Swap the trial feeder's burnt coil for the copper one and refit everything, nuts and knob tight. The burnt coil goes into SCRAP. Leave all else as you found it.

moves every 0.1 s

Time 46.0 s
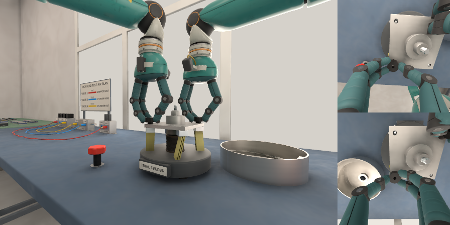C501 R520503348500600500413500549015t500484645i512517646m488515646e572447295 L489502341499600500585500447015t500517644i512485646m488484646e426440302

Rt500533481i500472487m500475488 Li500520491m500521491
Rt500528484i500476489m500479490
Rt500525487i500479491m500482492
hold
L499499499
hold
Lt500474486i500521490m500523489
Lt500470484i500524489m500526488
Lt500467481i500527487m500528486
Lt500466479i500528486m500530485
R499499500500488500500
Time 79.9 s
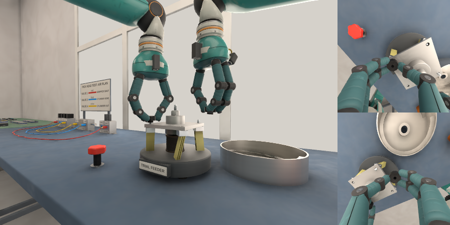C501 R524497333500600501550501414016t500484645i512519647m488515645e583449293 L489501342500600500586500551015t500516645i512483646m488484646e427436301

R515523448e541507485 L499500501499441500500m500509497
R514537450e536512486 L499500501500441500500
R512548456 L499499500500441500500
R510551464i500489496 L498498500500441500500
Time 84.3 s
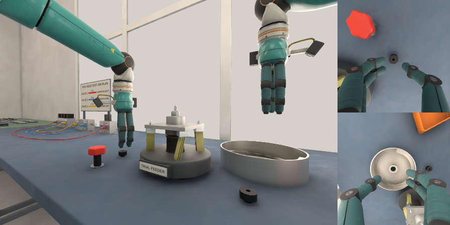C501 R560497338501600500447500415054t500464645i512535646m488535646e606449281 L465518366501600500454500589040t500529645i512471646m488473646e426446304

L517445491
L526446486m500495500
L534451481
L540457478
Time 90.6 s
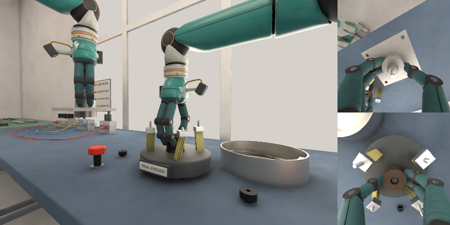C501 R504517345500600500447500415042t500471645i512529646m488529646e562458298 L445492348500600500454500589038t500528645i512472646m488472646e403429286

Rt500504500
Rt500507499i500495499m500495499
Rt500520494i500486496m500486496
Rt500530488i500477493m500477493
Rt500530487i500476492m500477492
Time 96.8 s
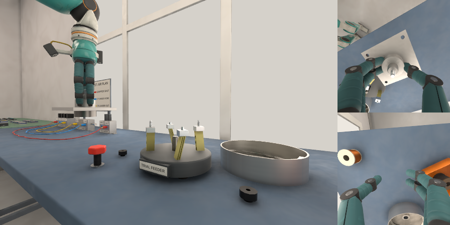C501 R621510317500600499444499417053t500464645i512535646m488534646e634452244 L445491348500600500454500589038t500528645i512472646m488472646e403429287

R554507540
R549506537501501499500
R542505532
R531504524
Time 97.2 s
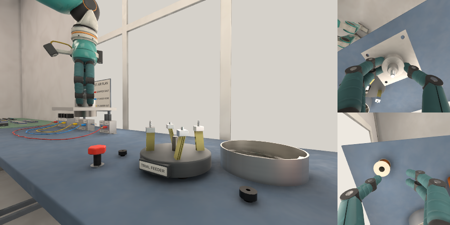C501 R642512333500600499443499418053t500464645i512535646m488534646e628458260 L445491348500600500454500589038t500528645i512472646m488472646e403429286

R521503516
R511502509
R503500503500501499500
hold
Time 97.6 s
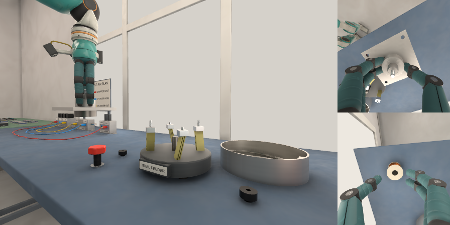C501 R648513337501600499443500418053t500464645i512535646m488534646e623460267 L445491348500600500454500589038t500528645i512472646m488472646e403429286

R500500500
hold
R500501500
R499506500
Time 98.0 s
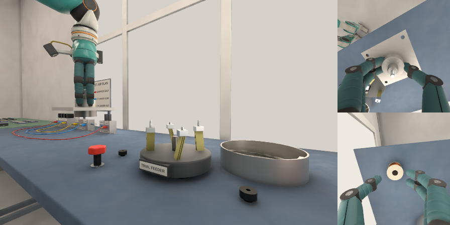C501 R648514337501600499443500418053t500464645i512535646m488534646e623460267 L445491348500600500454500589038t500528645i512472646m488472646e403429286

R497513500e502502498
R497522501e502506499
R498527501t500503500i500497500m500497500e502509498
R498524500t500511500i500489500m500489500e502509499
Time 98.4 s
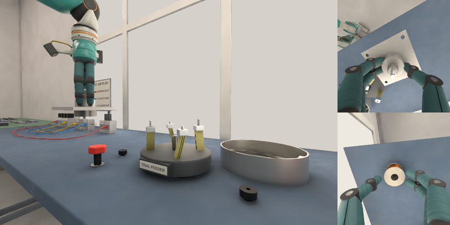C501 R647523338501600499443500418051t500465645i512534646m488533646e624462267 L445491348500600500454500589038t500528645i512472646m488472646e403429287

R499516500t500506500i500495500m500495500e501505499
R500509500t500501500i500499500m500499500
Rt500505499i500496499m500496499
Rt500518495i500486497m500486497
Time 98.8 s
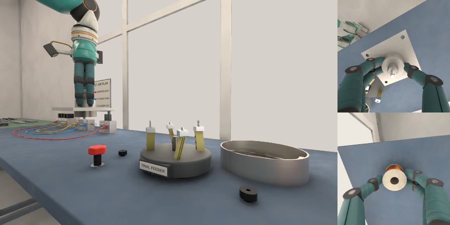C501 R646526338501600499443500418042t500471645i512529646m488529646e624464267 L445492348500600500454500589038t500528645i512472646m488472646e403429286

Rt500529489i500477493m500477493
R500500499t500530487i500475492m500476492
Rt500531487i500474492m500475492
hold
R500499500
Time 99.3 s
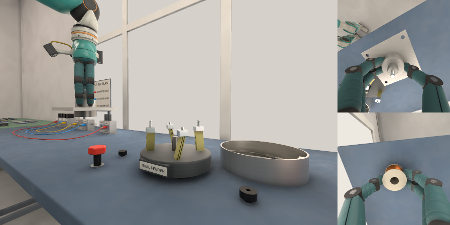C501 R646526338501600499443500418038t500473644i512528646m488527646e624464266 L445492348500600500454500589038t500528645i512472646m488472646e403429286

R496495500m500476492
R488489501501499500500 Lt500470488i500526491m500526491
R472484502t500527489i500477492m500478493
R455483503t500530487i500474491m500476492
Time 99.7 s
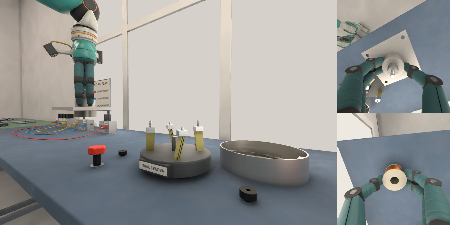C501 R640523338501600500443500418038t500473644i512528646m488527646e625462265 L445491348500600500454500589038t500528645i512472646m488473646e403429286

R442482504
R437482504e497487503
R435482504500499501500
R434483504
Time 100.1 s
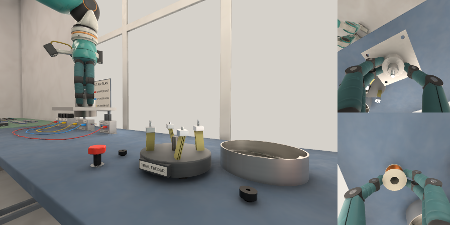C501 R614516339501600500444501417038t500473644i512528646m488527646e624457265 L445491348500600500454500589038t500528645i512472646m488473646e403429287

R435483504
R435483504e483492520
R434483505e479492523
R434483504e476492524
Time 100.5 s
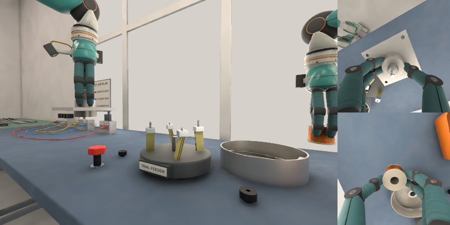C501 R590510340501600500444501417038t500473644i512528646m488527646e617454273 L445492348500600500454500589038t500528645i512472646m488473646e403429286

R435484504500499500500e473493524
R435483504e468491526
R435484503e464492526
R435483503500499501500e461492525
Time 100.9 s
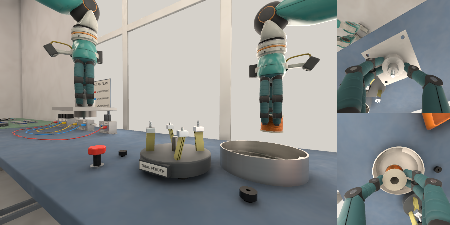C501 R558503342501600500445501417038t500473644i512528646m488527646e603451283 L445492348500600500454500589038t500528645i512472646m488473646e403429286

R435483504e457491523
R435483504e452491520
R434486503e448491519
R435489503e446494516
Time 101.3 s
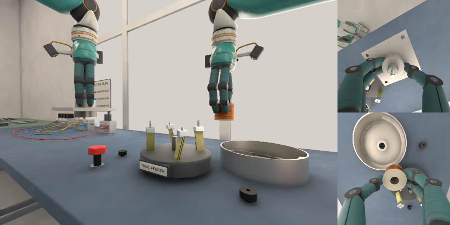C501 R530496344501600500445500416038t500473644i512528646m488527646e583447292 L445492348500600500454500589038t500528645i512472646m488473646e403429287

R439493503500499501500e446496513
R446497503e452500508
R460499502e463500504
R474500501
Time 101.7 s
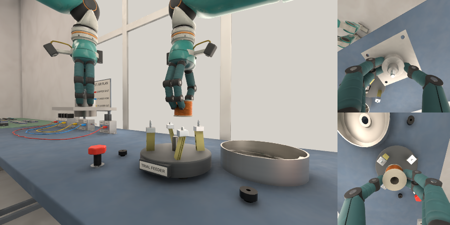C501 R507495345501600500446500416038t500473644i512528646m488527646e562447296 L445492348500600500454500589038t500528645i512472646m488473646e404429286

R488500500
hold
hold
hold
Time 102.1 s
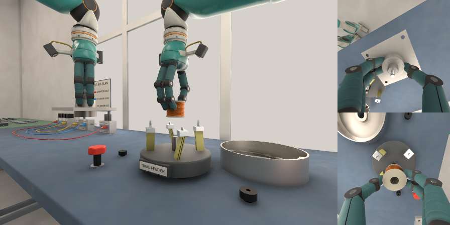C501 R504495345500600500446500416038t500473644i512528646m488527646e559447296 L445492348500600500454500589038t500528645i512472646m488473646e403429286

hold
R500507501
R500516501
R500525500
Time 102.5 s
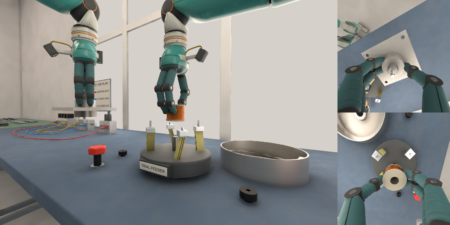C501 R504499345500600500446500416038t500473644i512528646m488527646e560449297 L445492348500600500454500589038t500528645i512472646m488473646e403429287

R500527500
R500523500
R500516500
R500512499
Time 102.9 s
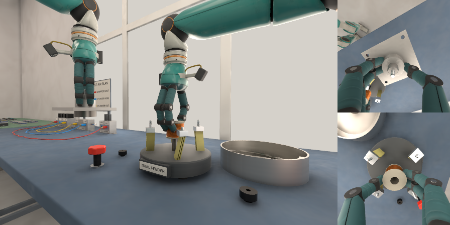C501 R504508345500600500446500416038t500473644i512528646m488527646e561454298 L445492348500600500454500589038t500528645i512472646m488473646e403429286

R500511499
R500511500e500503501
R500512500e498503502
R500510500e500504501
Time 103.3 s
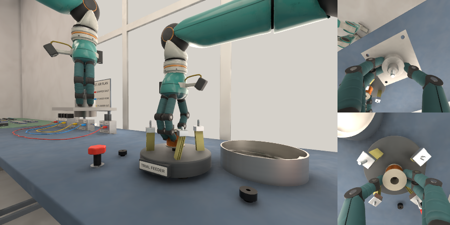C501 R504514345500600500446500416038t500473644i512528646m488527646e562456298 L445492348500600500454500589038t500528645i512472646m488473646e403429286

R500510499e500506502
R500505500e501502500
hold
R501501499500500499500
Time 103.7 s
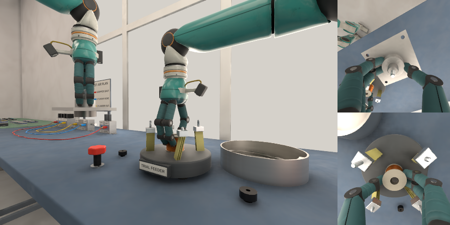C501 R504517345500600500446500416038t500473644i512528646m488527646e562458298 L445492348500600500454500589038t500528645i512472646m488473646e403429286

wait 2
R500502500t500523492i500480494m500482495
Rt500508498i500493499m500494499
R500501500t500499500i500501500m500501500
Rt500498500i500502500m500502500
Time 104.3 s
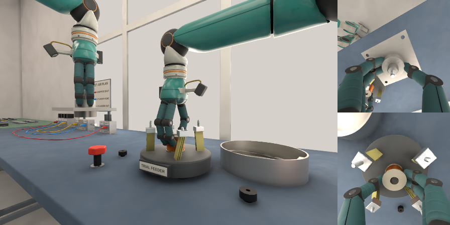C501 R504517345501600500446500416041t500471645i512529646m488528646e561458298 L445492348500600500454500589038t500528645i512472646m488473646e403429287

Rt500497500i500503500m500503500
R500500499t500496500i500504500m500504500
R500491499t500494500i500505500m500506500
R501479499t500495501
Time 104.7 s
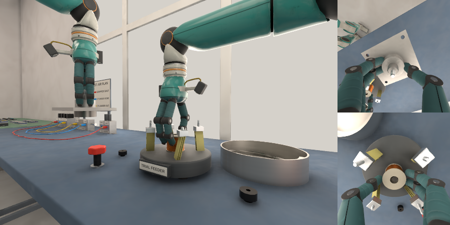C501 R504514345501600500446500416050t500466645i512533646m488533646e561457298 L445492348500600500454500589038t500528645i512472646m488473646e403429286

R501463499m500503500
R501454498500498500500t500504500i500496500m500496500 L502498499
R503456495500490500500t500512500i500488500m500488500 L509498499
R507467490500481500500e508483496 L520498498
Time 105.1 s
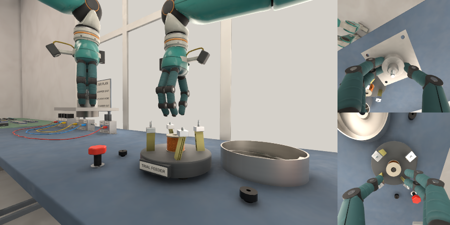C501 R505497344501600500455500411041t500471645i512529647m488528646e561449297 L448492348500600500454500589038t500528645i512472646m488473646e404429287

R516482479500476500500t500501500i500499500m500499500e525487495 L537498498
R524495468500475500500t500508498i500494499m500494499e544494492 L552497497
R532507458500475500500t500503500i500497500m500497500e554501490 L561497496
R535516453500476500500t500510498i500492499m500493499e556506487 L564497495
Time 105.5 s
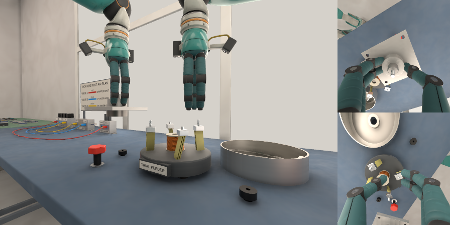C501 R516496329501600501490501400029t500478645i512523646m488523646e577446294 L470491347500600500454500589038t500528645i512472646m488473646e416427292

R533529454500476500500t500518494i500485496m500485496e552512486 L565497495500500499500
R529539460499476500500t500502500i500498500m500498500 L563498496
R524543467499476499500t500495502i500502501m500502501 L557499496
R520539473499475500500 L548498497e541501504
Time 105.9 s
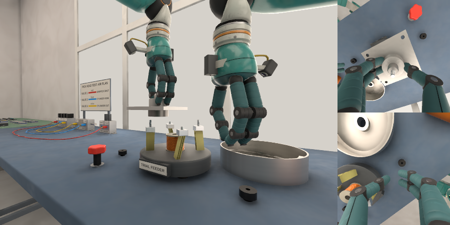C501 R528512313501600501526501403020t500482644i512519646m488518646e596453288 L495491345500600500454500589038t500528645i512472646m488473646e437427297

R514529479499475500500 L535497497
R509518486500477500500 L523497498
R503509494500486499500 L510498499
hold
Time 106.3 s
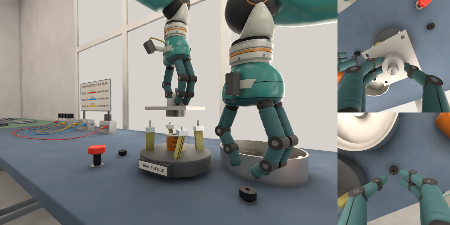C501 R531519308501600501551500414026t500478645i512520646m488521646e602458286 L504491345500600500454500589038t500528645i512472646m488473646e446428298

R500500500500500500500 L499498500
hold
hold
R500511501 L500506500t500471489i500525491m500525491
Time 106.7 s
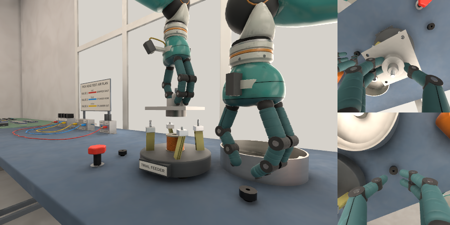C501 R531519308500600501551500414026t500478645i512520646m488521646e603458286 L504491345500600500454500589038t500528645i512472646m488473646e446428298

R500523502e499509502 L499514500t500473490i500524492m500524492
R500527502 L499519500t500474491i500522492m500522492
R500522501t500503500i500496500m500497500 L500516500t500475492i500522493m500522493
R500514499t500504500m500496500 L500514499t500476492i500521493m500521493
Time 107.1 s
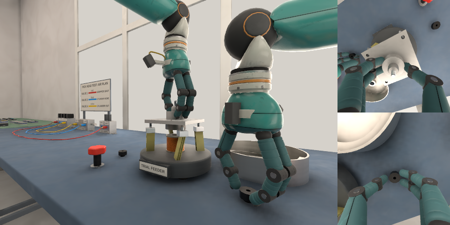C501 R532530309500600500550500414024t500479645i512519646m488520646e602463287 L504500345500600500454500589039t500528645i512473646m488473646e446431300

Rt500504500i500496500 L500509499i500520494
R500500500t500504500i500496500m500496500 L500504499m500520494
Rt500503499i500497499m500498499 Lt500476492
Rt500512495i500491496m500492497
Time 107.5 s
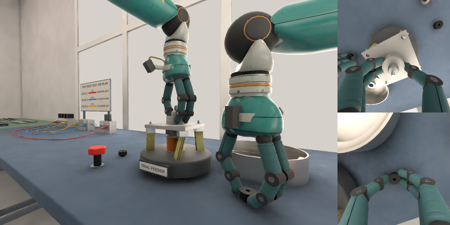C501 R531531309500600501550500414018t500482645i512517647m488517646e602464287 L504502345500600500453500589039t500528645i512473646m488473646e445432300

Rt500520490i500485493m500486494
Rt500521490i500484493m500485494
Ri500484494m500484494
hold
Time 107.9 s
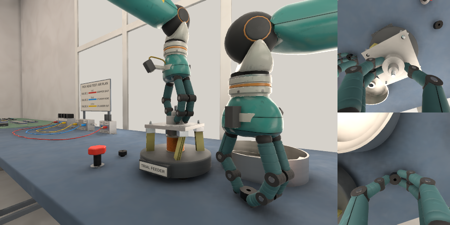C501 R531531309500600501550500414015t500484644i512515645m488516645e602464287 L504502345500600500454500589039t500529645i512473646m488473646e445432300

hold
L500500500t500488497i500510498m500510498
Lt500499500i500501500m500501500
Lt500502500i500499500m500499500
Lt500503500i500497500m500497500
L500500500t500503500i500496500m500496500
R500498500 L500498500t500505500i500494500m500494500
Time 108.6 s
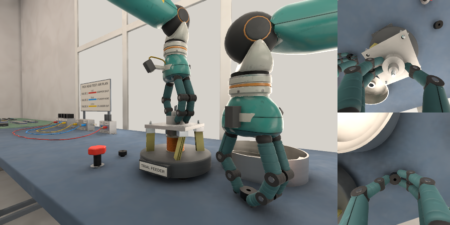C501 R531531309500600501550500414014t500484644i512515646m488516645e602464287 L504502345500600500454500589044t500532646i512470646m488470647e446432300

R500489500 L500490500
R500478501 L500478500i500497500
R498468505 L499461501
R496462512 L497452502t500495500i500504500m500504500
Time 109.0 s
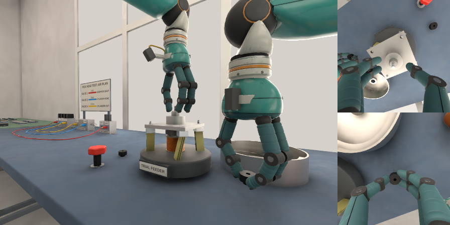C501 R531522310500600501550500414014t500484644i512515646m488516645e602460286 L504492345500600500454500589053t500536646i512466646m488465647e446429299

R491456526 L491458505t500488500i500512500m500512500
R488454539e474478510 L484473509t500488500
R485456549e466481513 L471495516t500497500i500502500m500502500
R483460553e458484515 L461514521t500490497i500507498m500508498
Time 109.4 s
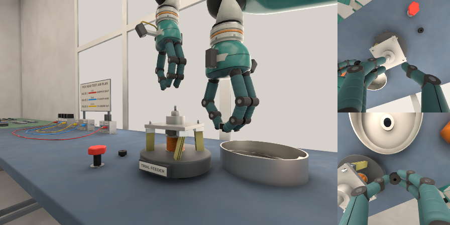C501 R526503325500600501550500414014t500484644i512515646m488516645e592452290 L497480349500600500454500589033t500525646i512475646m488475647e443426297

R483470552500500500500e454489515 L456531524t500498500i500501500m500501500
R485479550500500500500e453492513 L455542524t500488497i500509498m500509498
R489488538 L458549523t500501501i500501501m500501501e476521508
R493492525 L461550521t500496499i500503500m500504500
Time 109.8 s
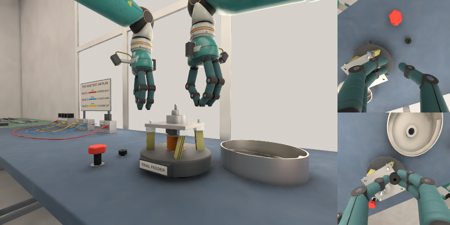C501 R520493344500600499550499414014t500484644i512515646m488516645e573448295 L480494358501600500454501589023t500519644i512479645m488479646e432434301

R497496512 L466549518t500504501i500499501m500499501
L471547515t500503501
L480534511
L487521507
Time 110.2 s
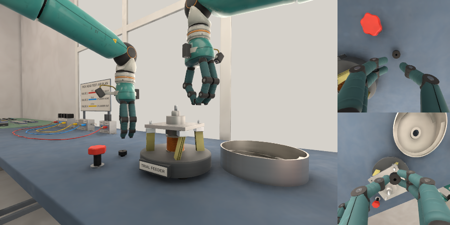C501 R519492348500600500550500414014t500484644i512515646m488516645e570448295 L466514365501600499454501589025t500521645i512479646m488480646e426444304

L494510503
hold
hold
hold
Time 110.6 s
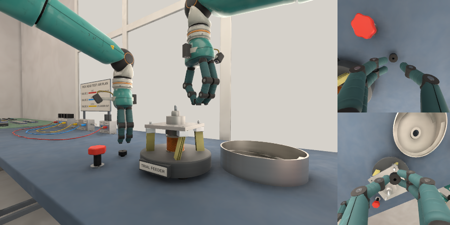C501 R519492348500600501550501414014t500484644i512515646m488516645e570448295 L464518366501600500454500589026t500522645i512479646m488479646e426445304

L500511500
L500522500
L499525499
L500520500t500496500i500503500m500504500
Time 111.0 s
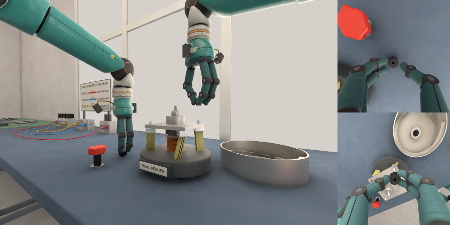C501 R519492348500600501550500414014t500484644i512515646m488516645e570448295 L464526366501600500454500589026t500522645i512479646m488479646e426448305

L500512500t500495500i500504500
L500505500m500505500
Lt500496500i500504500m500504500
Lt500498499i500502499m500501499
Lt500493497i500505498m500504498
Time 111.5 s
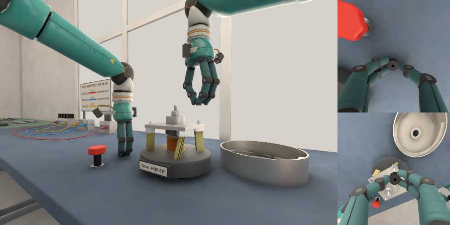C501 R519492348500600501550501414014t500484644i512515646m488516645e570448295 L464529366501600500454500589018t500518646i512482647m488484647e426450306

Lt500489495i500508497m500507497
hold
Lt500489496i500509497m500508497
hold
